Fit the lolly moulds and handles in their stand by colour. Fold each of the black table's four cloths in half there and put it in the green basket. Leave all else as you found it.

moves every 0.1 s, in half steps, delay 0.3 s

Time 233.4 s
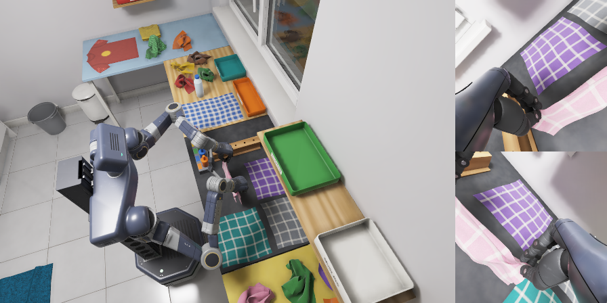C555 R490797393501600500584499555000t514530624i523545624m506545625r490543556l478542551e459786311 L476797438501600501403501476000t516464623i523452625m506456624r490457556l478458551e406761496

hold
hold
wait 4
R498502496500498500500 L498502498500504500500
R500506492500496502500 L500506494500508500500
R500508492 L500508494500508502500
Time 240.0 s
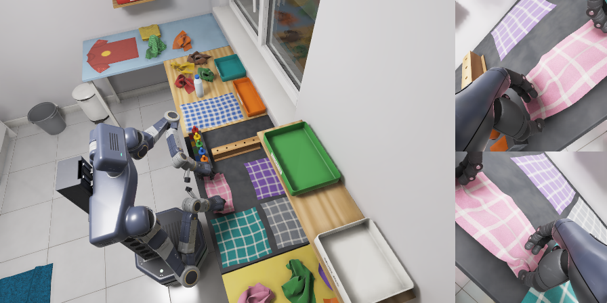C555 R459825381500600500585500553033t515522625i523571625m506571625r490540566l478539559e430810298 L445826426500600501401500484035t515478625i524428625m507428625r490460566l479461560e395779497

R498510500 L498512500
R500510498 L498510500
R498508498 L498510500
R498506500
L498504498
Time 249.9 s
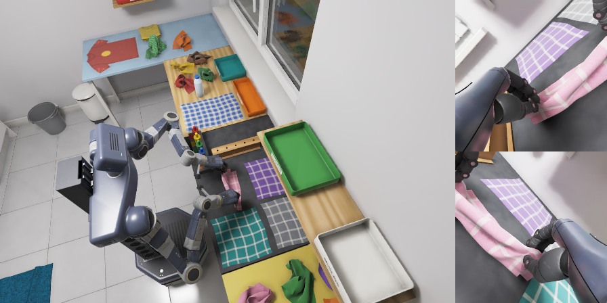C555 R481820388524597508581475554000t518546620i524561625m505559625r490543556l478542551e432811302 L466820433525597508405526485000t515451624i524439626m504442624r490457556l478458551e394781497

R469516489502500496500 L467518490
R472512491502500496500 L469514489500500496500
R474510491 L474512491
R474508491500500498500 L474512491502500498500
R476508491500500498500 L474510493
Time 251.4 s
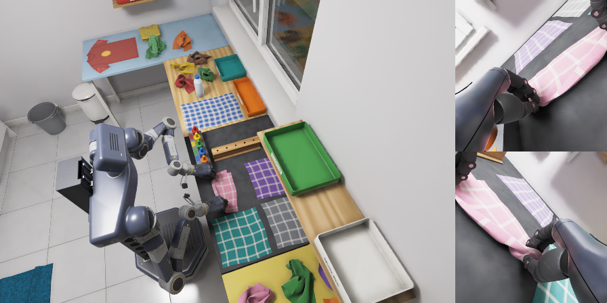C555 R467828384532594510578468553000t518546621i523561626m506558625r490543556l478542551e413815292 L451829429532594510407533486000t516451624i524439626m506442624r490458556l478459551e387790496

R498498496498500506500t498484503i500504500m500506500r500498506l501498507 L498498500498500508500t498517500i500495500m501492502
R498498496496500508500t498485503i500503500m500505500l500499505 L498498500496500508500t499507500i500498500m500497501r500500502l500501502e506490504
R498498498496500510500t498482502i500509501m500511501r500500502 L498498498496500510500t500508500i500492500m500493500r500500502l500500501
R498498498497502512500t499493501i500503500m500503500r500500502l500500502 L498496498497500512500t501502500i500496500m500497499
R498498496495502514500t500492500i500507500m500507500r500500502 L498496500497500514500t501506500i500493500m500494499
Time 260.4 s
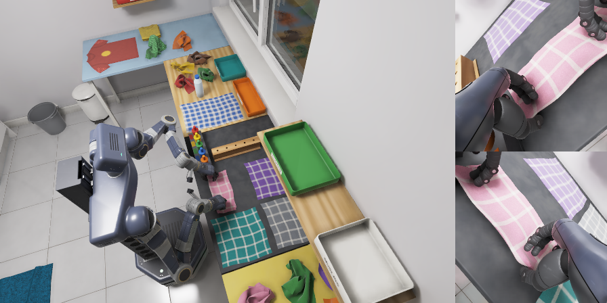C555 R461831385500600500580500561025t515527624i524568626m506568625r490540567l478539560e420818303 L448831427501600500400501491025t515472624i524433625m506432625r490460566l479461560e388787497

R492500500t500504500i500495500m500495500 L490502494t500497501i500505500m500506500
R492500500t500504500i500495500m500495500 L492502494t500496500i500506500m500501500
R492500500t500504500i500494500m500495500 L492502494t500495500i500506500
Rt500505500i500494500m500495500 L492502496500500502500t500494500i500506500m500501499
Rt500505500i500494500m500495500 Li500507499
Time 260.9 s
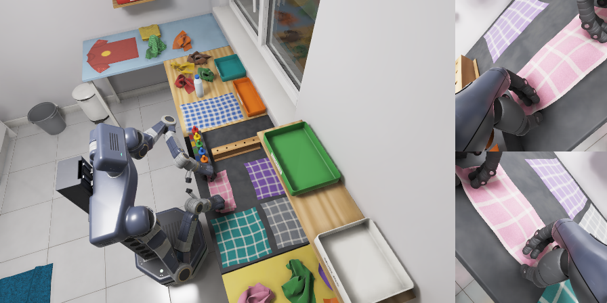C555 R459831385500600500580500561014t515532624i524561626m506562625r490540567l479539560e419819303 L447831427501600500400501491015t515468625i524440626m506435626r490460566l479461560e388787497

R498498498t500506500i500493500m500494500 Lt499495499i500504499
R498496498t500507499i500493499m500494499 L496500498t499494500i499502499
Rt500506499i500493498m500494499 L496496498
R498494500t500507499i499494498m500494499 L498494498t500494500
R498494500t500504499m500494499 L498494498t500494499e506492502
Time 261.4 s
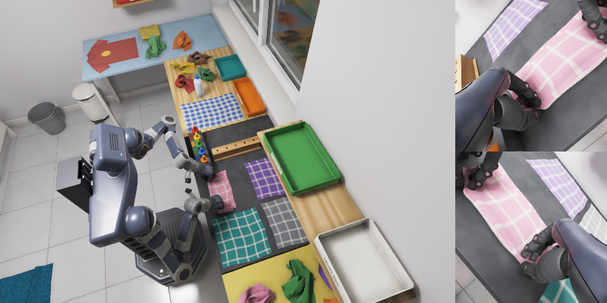C555 R458831385500600500580500561001t515538625i524553626m506555626r490540567l479539560e419819304 L446831426500600500400500491006t515461625i524445626m506436625r490460566l479461560e388788496

R498494498t500505499i498498500m500497499 L498496498t501492497i499505499m500504499
Rt501518494i496491497m499492495r500500498l500500498 Lt502480491i498511496m499510496r500499498l500500498
Rt503531487i495485494m498487492r500500497 L500498500t504470483i496518492m499515493r500500497
R500500500t505538481i494481491m498483489l500500497 Lt505467482i496518492m499515493l501500497
Rr500500497 L498498500r500500497
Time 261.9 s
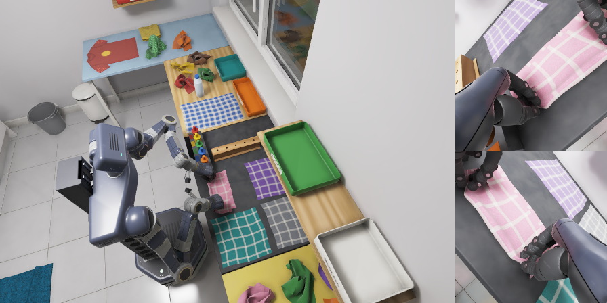C555 R458829385500600500580500561000t515537626i524551626m506552626r490540566l479539560e420819304 L446830426500600500400500491000t515457625i524445626m506438625r490460565l479461559e389787496

Rt504538481m495482490r500500497l501500497 Lr500500497l501500497
Rt504538481r500500497
Rr500500497l501501498 Lr500500497l500500498
Rm497482489r500500497l500500498 Ll500500498
Rl500500498 Li497519491r500499497l500500498
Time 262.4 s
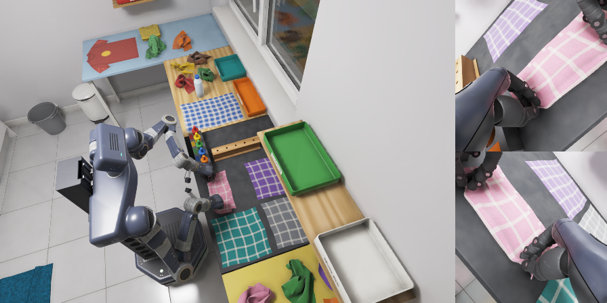C555 R458829385500600500580500561000t515539625i525550626m507551626r490540561l479540555e420819304 L446829426500600500400500491000t514456624i523444626m506441624r490460561l479461555e389786497

R498496500r500501497l500500498 L500496500l500499498
R500486500l500501498 L500486500
R504476500 L502476500r499499499l500499499
R506468502r499501499 L504470502l500499499
R510464504l500501499 L508464504500500498500r499499499
R518458505502500498500r499501499 L518458505502502496500r500499499l500499499
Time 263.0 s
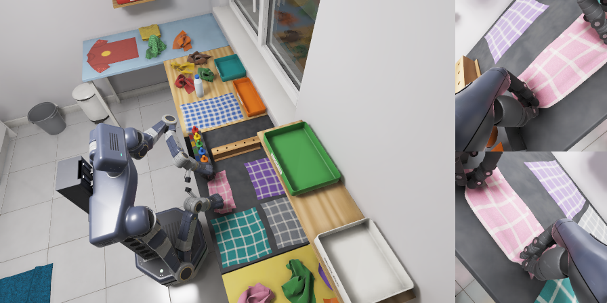C555 R459827385500600500580500561000t515539625i525550626m506551626r490541557l479540552e421818305 L446827426500600500400500491000t513456624i520444626m506442624r490459557l479460552e390786497

R528454509502500496500r500501499 L526452507502502496500e522472503
R533450510502500494500r500502499 L530450509502502496500r500499499e522468503
R535450510502500494500 L533450510502502496500e518470503
R535450510502500494500 L535448510502502494500
R532448508502500494500 L535448510502502494500r500499500
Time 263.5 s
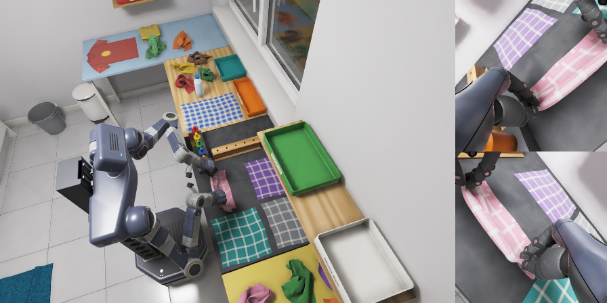C555 R464816387502600501580498561000t515539625i525550626m506551626r490542556l478542551e433814308 L451816428502600501400502492000t513456624i520444626m506442624r490458556l478458551e393781497

R532444508502500494500e547456512 L532444508502502494500
R533438510504500492500e547454512 L530440509502502492500
R530434509504500490500e543454514 L526434509504504490500
R526428507504500490500e539454514 L522428509503504488500
R522424507503500488500e537450516 L520424507503502488500
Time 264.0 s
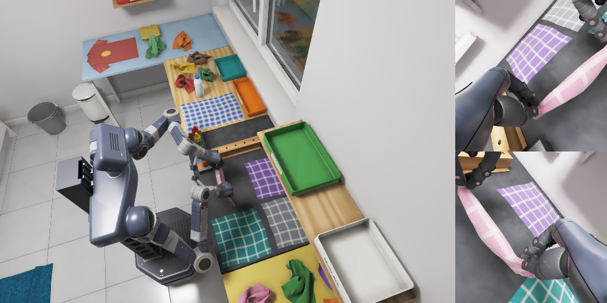C555 R475800390509600503579491560000t515539625i525550626m506551626r490543556l478542551e450801312 L462800431508600503401509495000t513456624i520444626m506442624r490457556l478458551e399772497

R518428505503500488500e533454514 L518426505505502488500
R514442503504500490500e525464511 L514442503504504490500
R508460504504500494500e514476507 L508460502502502494500
R504480502 L502478502
L500492500
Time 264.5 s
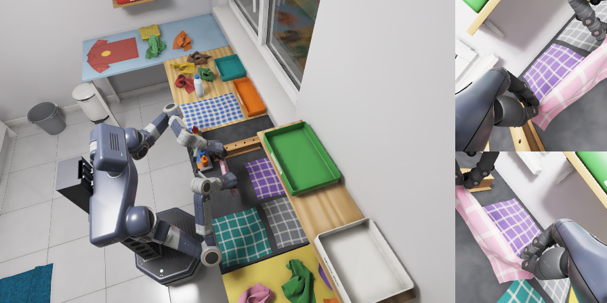C555 R482783392518598505578482560000t515539625i524550626m506551626r490543556l478542551e458790316 L468783433518598506402518498000t513456624i520444626m506442624r490457556l478458551e402764498

R498498498
hold
hold
hold
hold
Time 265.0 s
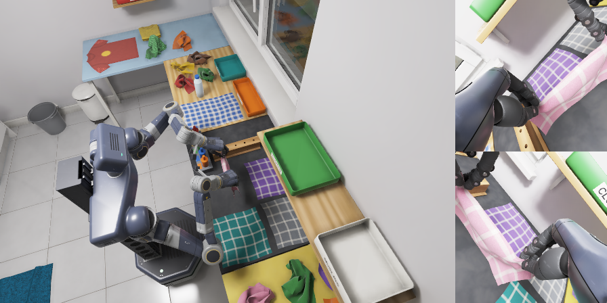C555 R483779392520598507578480560000t515539625i524550626m506551626r490543556l478542551e460787317 L469779433520598506402520498000t513456624i520444626m506442624r490457556l478458551e403761498

hold
hold
hold
hold
hold
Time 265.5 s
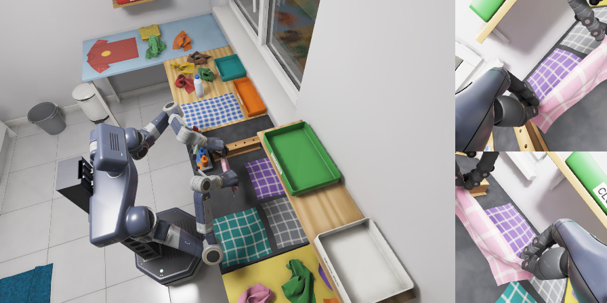C555 R483779392520598507578480560000t515539625i524550626m506551626r490543556l478542551e460787317 L469779433520598506402520498000t513456624i520444626m506442624r490457556l478458551e402761498

hold
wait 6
B502498500
B510490501
B521479501
B530471501
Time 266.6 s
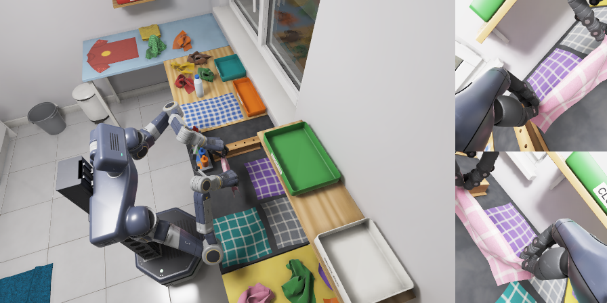C555 R483779392520598507578480560000t515539625i524550626m506551626r490543556l478542551e460787317 L469779433520598506402520498000t513456624i520444626m506442624r490457556l478458551e402761498

B532469501
R504502496500500500500 L502500496502500500500 B528472502
B518482501
R484492505
hold
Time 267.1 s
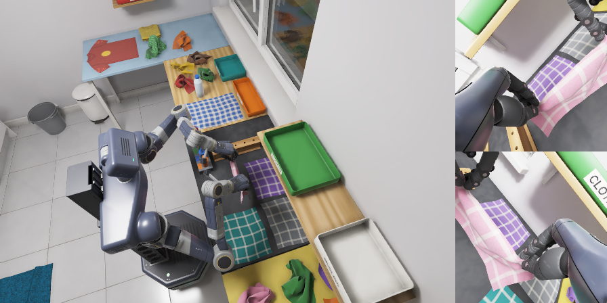C555 R498779385519598507578481560000t515539625i524550626m506551626r490543556l478542551e474787309 L484779426519598506402520498000t513456624i520444626m506442624r490457556l478458551e417761490

hold
hold
hold
hold
hold
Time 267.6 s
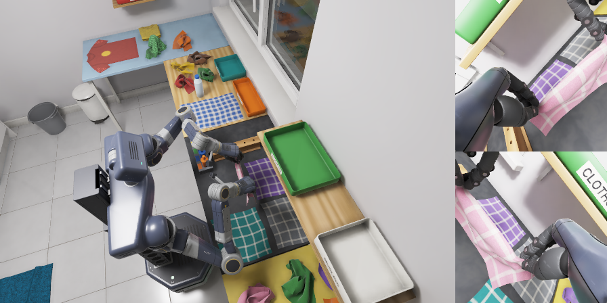C555 R501778383520598506577480560000t515539625i524550626m506551626r490543556l478542551e480787307 L487779424520598506402521498000t513456624i520444626m506442624r490457556l478458551e422761487

hold
hold
hold
hold
hold
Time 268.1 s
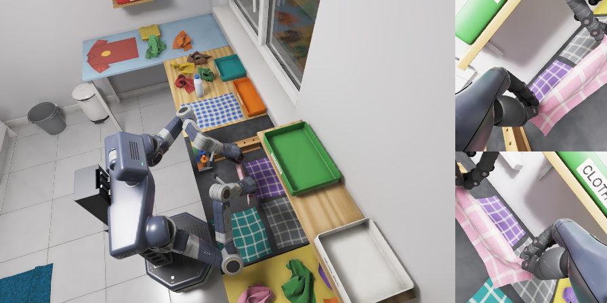C555 R503779383520598506577480560000t515539625i524550626m506551626r490543556l478542551e480787307 L489779423520598506402520498000t513456624i520444626m506442624r490457556l478458551e422761487

hold
hold
hold
hold
hold
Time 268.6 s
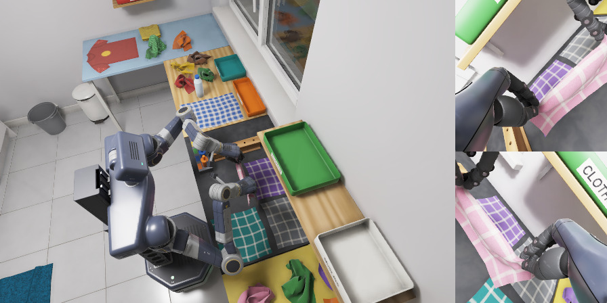C555 R503779383520598506577480560000t515539625i524550626m506551626r490543556l478542551e480787307 L489779423520598506402520498000t513456624i520444626m506442624r490457556l478458551e422761487

hold
hold
hold
hold
R500480498500500498500 L500478496500500498500
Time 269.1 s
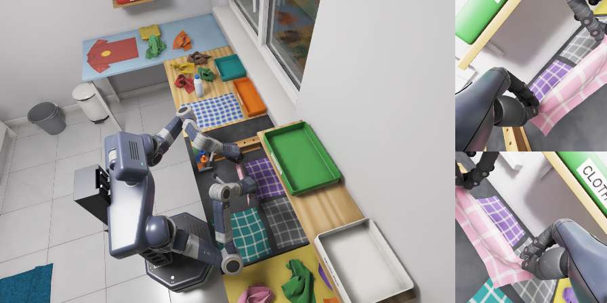C555 R503779383520598506577480560000t515539625i524550626m506551626r490543556l478542551e480787307 L489779423520598506402520498000t513456624i520444626m506442624r490457556l478458551e422761487

R502456494502500496500 L502456494502500496500
R506430492502500492500e522450501 L506432494504502494500
R507412490504500490500e525422487 L510414492504502490500
R509402490504500490500e523406477 L509402490504502490500
R509400490504500490500e515406477 L507400490504502490500
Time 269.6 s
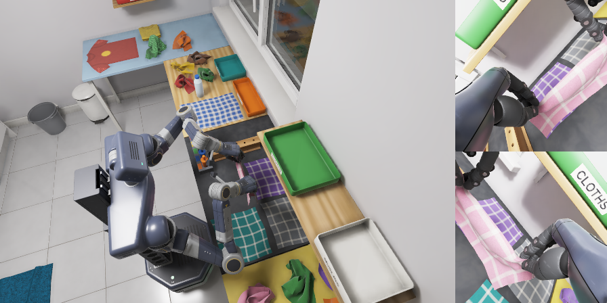C555 R503775382521597507577479560000t515539625i524550626m506551626r490543556l478542551e482784307 L489774423521597507402521498000t513456624i520444626m506442624r490457556l478458551e423758487

R509400490504500490500e507408480 L507400490504500490500
R507400490504500490500 L509400490504500490500
R509400490504500490500e498424490 L509400490503502488500
R509400490503500488500e496428494 L509400490505502488500e519454471
R509400490503500488500e494438502 L509400490505502488500e532468460
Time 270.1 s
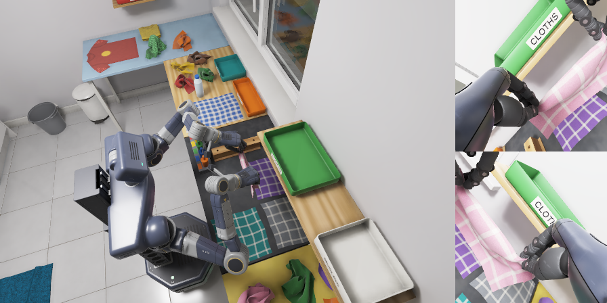C555 R506749380530595510575470559000t515539625i524550626m506551626r490543556l478542551e486760303 L492749421530595510405530500000t513456624i520443626m506442624r490457556l478458551e428743482

R509402490504500490500 L509400490504502490500e540478452
R514404491504500490500 L516402491504500490500e543484446
R522408491503500488500e497462524 L522408493503500488500e539482444
R542422494503500488500e503480530 L540426494503500488500e530484452
R560442499503502488500e503492524 L560442499505500488500e526492457
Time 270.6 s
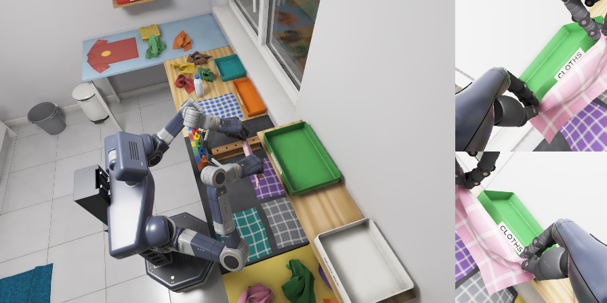C555 R510719377540591513571461558000t515539625i524550626m506551626r490543556l478542551e485737304 L497718418540591512409540504000t513456624i520443626m506442624r490457556l478458551e438731469

R570462503504502490500e505504522 L570462505504500490500e526504461
R572478504504500492500 L572478506502500492500
R566490507502500494500 L567490509502500494500
R557498511 L557498511502500494500
R551502514502500496500 L551504514
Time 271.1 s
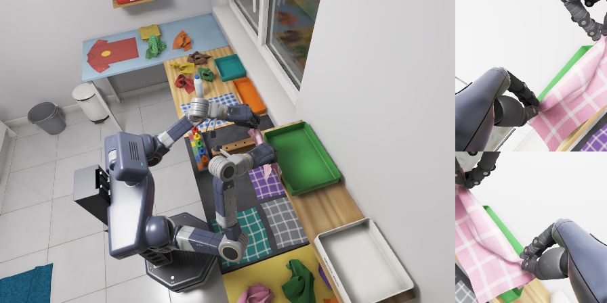C555 R523703376548587515568453557000t515539625i524550626m506551626r490543556l478542551e485734310 L509702417548587515412548505000t513455624i520443626m506442624r490457556l478458551e444729459

R547506514 L547506514
R543506510 L543506512
R534504508 L535506510
R516502505 L516502505
R502500502
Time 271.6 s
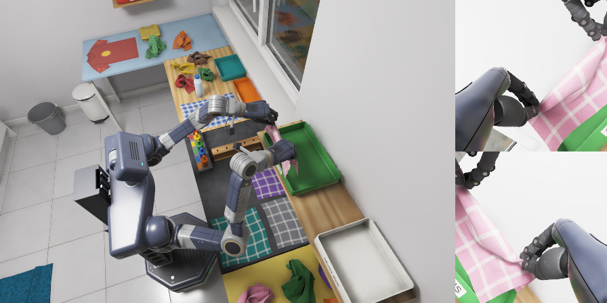C555 R540702379550585516566451556000t515539625i524550626m506551626r490543556l478542551e486736314 L526702420550585516414550506000t513455624i520443626m506442624r490457556l478458551e447730455

L496498500
hold
hold
hold
hold
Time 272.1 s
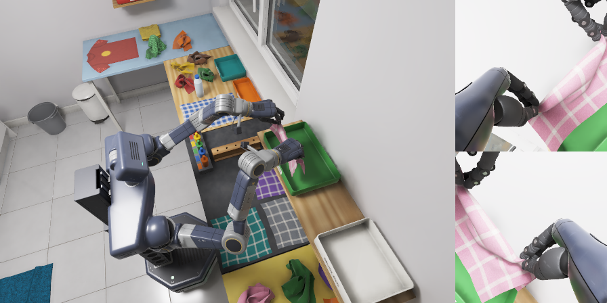C555 R545703381550585516566450556000t515539625i524550626m506551626r490543556l478542551e486736316 L531703421551585516414550506000t513455624i520443626m506442624r490457556l478458551e448731454

L496498500
hold
hold
hold
hold
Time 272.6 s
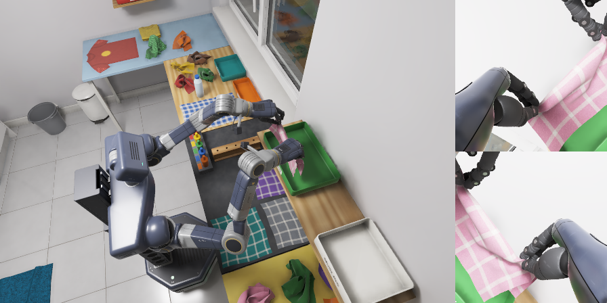C555 R545703381550585516566450556000t515539625i524550626m506551626r490543556l478542551e487736316 L531703421551585516414550506000t513455624i520443626m506442624r490457556l478458551e448731454

hold
hold
hold
hold
hold
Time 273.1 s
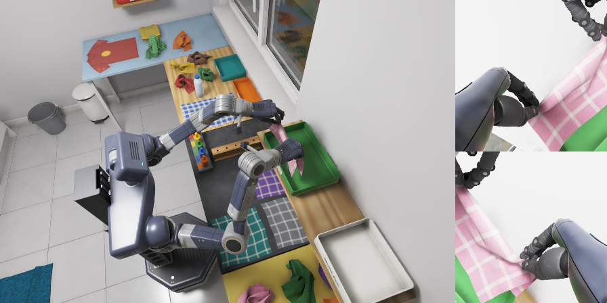C555 R545703381550585516566450556000t515539625i524550626m506551626r490543556l478542551e487736316 L531703421551585516414550506000t513455624i520443626m506442624r490457556l478458551e448731454

hold
hold
hold
hold
hold
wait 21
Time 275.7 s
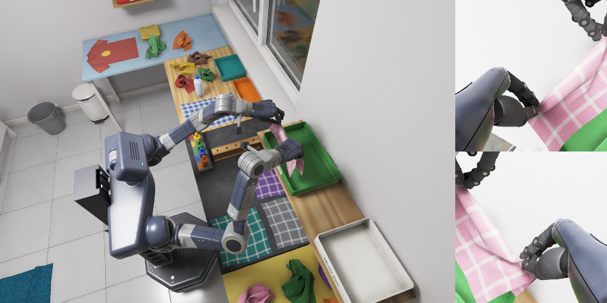C555 R545703381550585516566450556000t515539625i524550626m506551626r490543556l478542551e487736316 L531703421551585516414550506000t513455624i520443626m506442624r490457556l478458551e448731454

hold
hold
hold
hold
hold
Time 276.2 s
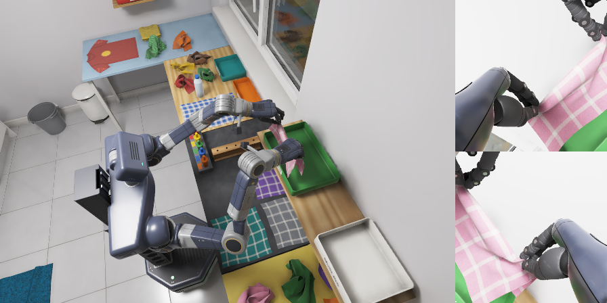C555 R545703381550585516566450556000t515539625i524550626m506551626r490543556l478542551e487736316 L531703421551585516414550506000t513455624i520443626m506442624r490457556l478458551e448731454

hold
hold
hold
hold
hold
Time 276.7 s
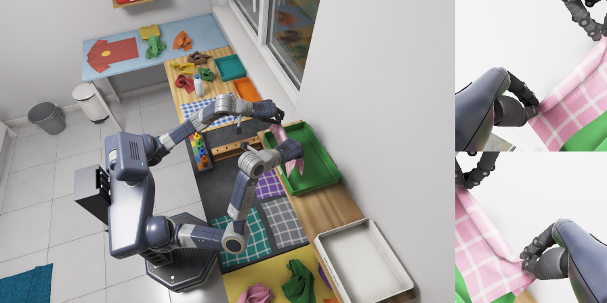C555 R545703381550585516566450556000t515539625i524550626m506551626r490543556l478542551e487736316 L531703421551585516414550506000t513455624i520443626m506442624r490457556l478458551e448731454

hold
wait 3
R498500500 L498502500
R500514500498500502500 L500514500500500502500
R502528500498500504500 L502528500498500504500
R502536500498500506500 L502536500498500506500
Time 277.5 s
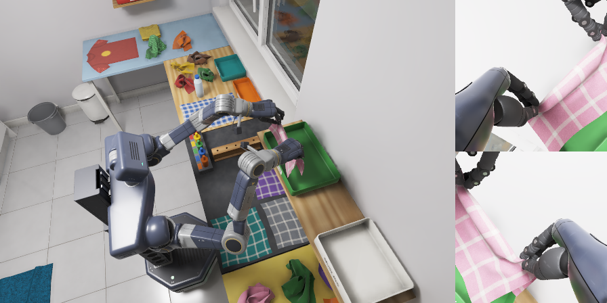C555 R545703381550585516566450556000t515539625i524550626m506551626r490543556l478542551e487736316 L531703421551585516414550506000t513455624i520443626m506442624r490457556l478458551e448731454

R504538498498500506500e504520492 L504538500498500506500
R506538500498500506500e504518492 L506538502498500506500e502516506
R508538502498500506500 L508538502498500506500
R516538505498500506500 L516536505498500506500
R524536509498500506500 L524536509498500506500
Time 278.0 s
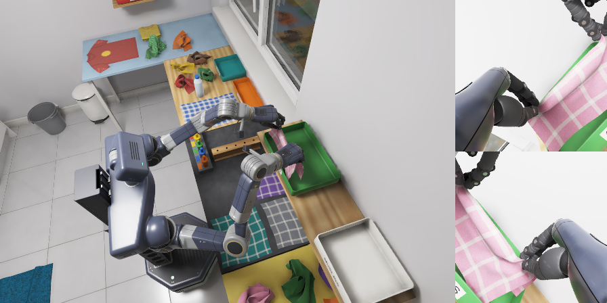C555 R547712380547587515568454557000t515539625i524550626m506551626r490543556l478542551e487740314 L533712421547587514412546505000t513455624i520443626m506442624r490457556l478458551e449735455

R529536511498500506500 L529536511498500506500
R529534511498500504500 L529534511498500506500
R528534509498500504500 L529534511498500504500
R528532509498500506500 L528534509498500504500
R531532511498500506500 L529534511498500504500
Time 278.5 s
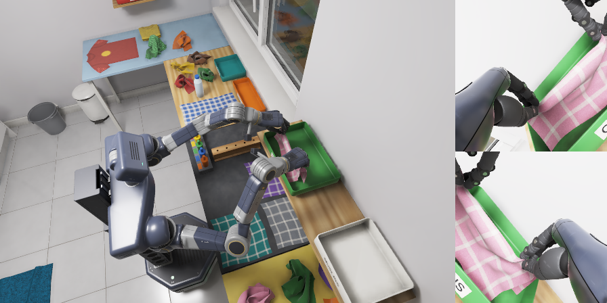C555 R554723383541590513571459558000t515539625i524550626m506551626r490543556l478542551e488746316 L540723423540591513409540504000t513456624i520443626m506442624r490457556l478458551e450740454

R531534511498500504500 L531534511498500504500
R531536511498500504500 L531534511498500506500
R528534509498500504500 L529534511498500506500
R529532511498500504500 L528532509498500504500
R527532511498500504500 L529532511498500504500
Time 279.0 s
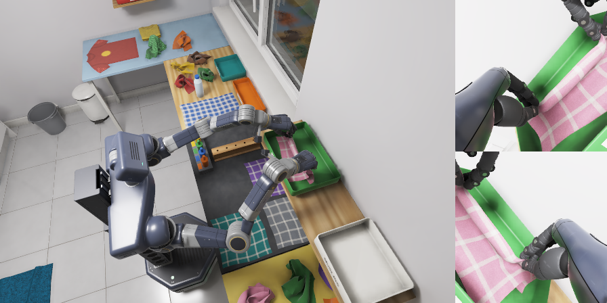C555 R562732385536592512573464558000t515539625i524550626m506551626r490543556l478542551e489748319 L548732426537592511407536504000t513456624i520443626m506442624r490457556l478458551e452743452

R526526509498500504500 L525528511498500504500
R522520507498500506500 L522522509498500504500
R520516507498500504500 L520516507500500504500
R516512507498500502500 L516512505500500504500
R508508502
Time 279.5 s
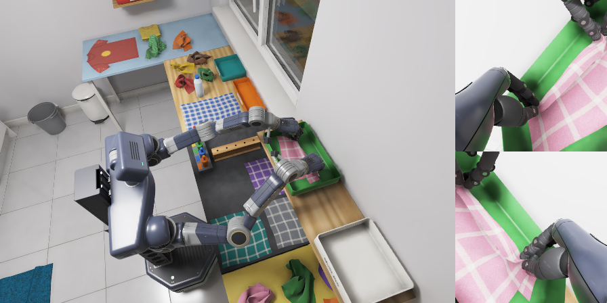C555 R570741388532594510575469559000t515539625i525550626m506551626r490543556l478542551e489748325 L556741428532594510405531503000t513456624i520443626m506442624r490457556l478458551e453744447

L500500502
R498504498
hold
L496500500
hold
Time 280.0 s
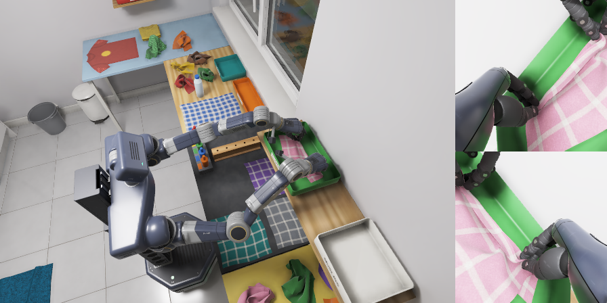C555 R573743389530595509575471559000t515540625i525550626m506551626r490543556l478542551e489746328 L559743429529595509404529503000t513456624i520443626m506442624r490457556l478458551e454742443

R498502498500500502500
hold
R496504498e502496494 Le498496504
Re502496490 Le498494508
Re502498494 Le500494508
Re502500496 L498502500e500496506
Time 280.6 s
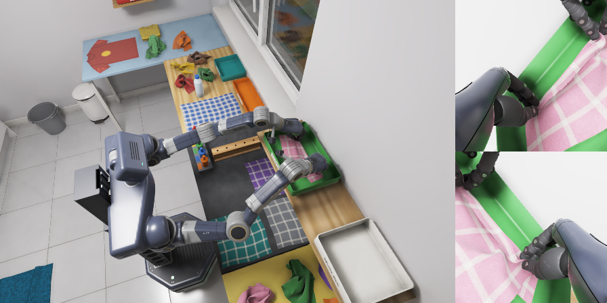C555 R573743389529595510575471559000t515540625i525550626m506551626r490543556l478542551e489746329 L559743429529595509404529503000t513456624i520443626m506442624r490457556l478458551e454742443

Re502498494 Le500494506
Re502496494 Le498494508
R498504498e502494492 Le498492508
Re500494492 L496500500e498492508
Re500494494 Le498490508
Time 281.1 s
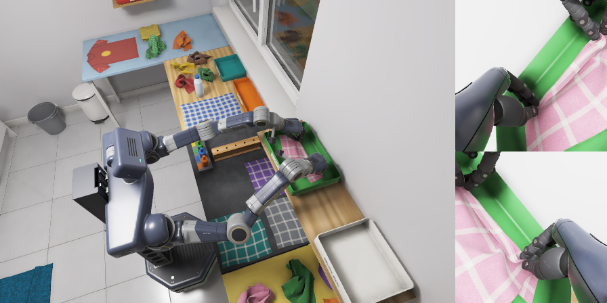C555 R573743389529595510575471559000t515540625i525550626m506551626r490543556l478542551e489745326 L559743429529595509404529503000t513456624i520443626m506442624r490457556l478458551e454741446

Re500492494 Le498490508
Re498492494 Le498490506
Re498492494 Le496486504
Re498490492 Le496484504
Re498490494 Le496486504
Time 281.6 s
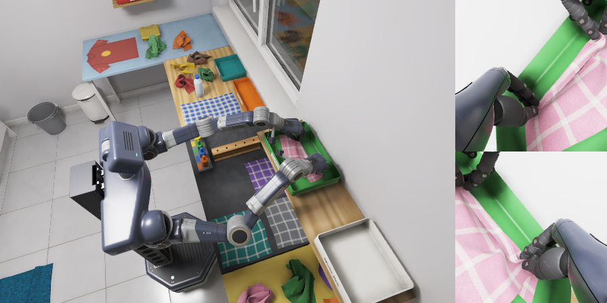C555 R573743389529595509575471559000t515540625i525550626m506551626r490543556l478542551e489742323 L559743429529595509404529503000t513456624i520443626m506442624r490457556l478458551e453738450

Re496492496 Le498488502
Re496490496 Le498488502
Re496490496 Le496486502
Re496490496 Le496486500
Re494488498 Le496486500
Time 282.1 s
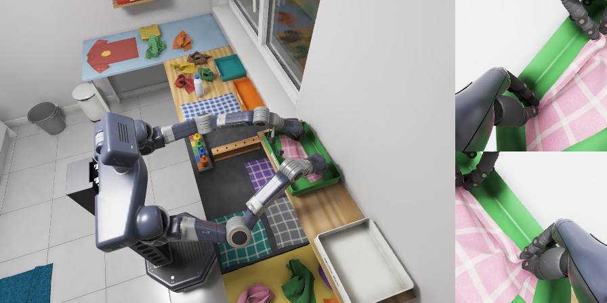C555 R573743389529595509575471559000t515540625i525550626m506551626r490543556l478542551e489740322 L559744429529595510404529503000t513456624i520443626m506442624r490457556l478458551e452735452

Re494486498 Le496482500
Re494484496 Le496480500
R496502498e494486496 Le496482500
Re494488498 L498498500e498486498
Re496490500 Le498488498
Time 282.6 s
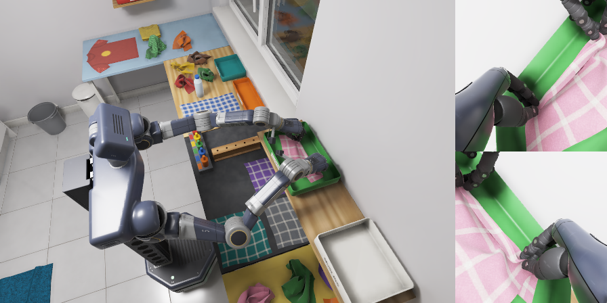C555 R573743389529595509575471559000t515540625i525550626m506551626r490543556l478542551e487735320 L559743429529595509404529503000t513456624i520443626m506442624r490457556l478458551e451730453

Re496492502 Le500490498
hold
Re498496502 Le500494496
hold
hold
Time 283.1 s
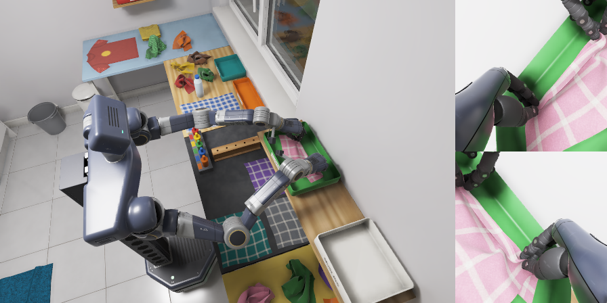C555 R573743389529595509575471559000t515540625i525550626m506551626r490543556l478542551e486733319 L559744429529595509404529503000t513456624i520443626m506442624r490457556l478458551e450728453

hold
hold
hold
R498500498498504504500t504534483i494484492m498484490r500500501l500500501
R496500498498506508500t503521491i497492496m499491494r500499502l501499503 L496498500500502502500
R496500500499506512500t501504498i499503499m500502498r500498505l501498507 L498498500500506504500
